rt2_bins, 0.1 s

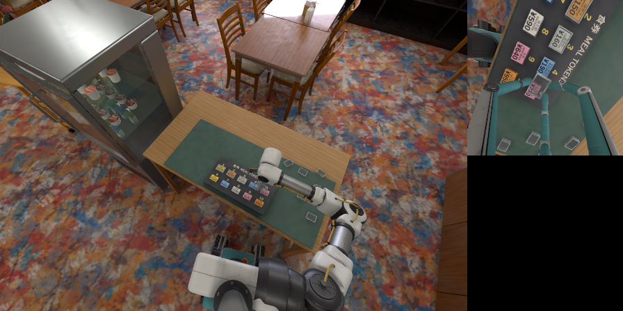R 471 -49 86, 0 1 -100, 95 -31 0, 32, tips 0 -38 201, 13 6 200, -12 6 200. Base. Camera 49 8 1127, 47 11 -88, 23 -97 0

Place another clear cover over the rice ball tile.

0 129 134 125 129 128 128 230 128 128 128 128 128 128 128 128 128 128 128 128
